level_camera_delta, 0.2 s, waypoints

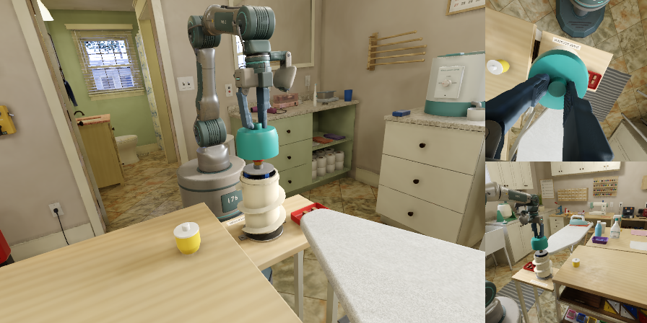R 39 134 669, -1 100 0, 88 1 47, 30. Camera 481, -3 34 94, 100 9 0

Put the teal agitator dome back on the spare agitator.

R500504500500500500490
